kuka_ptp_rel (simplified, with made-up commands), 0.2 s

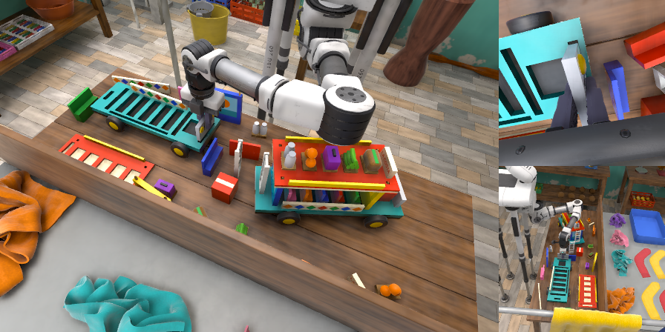R joints -20 100 90 134 83 83 71, 479 -253 104, 1 0 -100, 8 100 0, 12. Torso joints 624. Base. Camera 994 21 721, -55 -13 -82, -32 94 6

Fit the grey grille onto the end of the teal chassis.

PTP_REL {A1 0.10, A2 -0.24, A3 0.66, A4 0.19, A5 0.65, A6 -0.34, A7 -0.27}
GRIP(0.1)
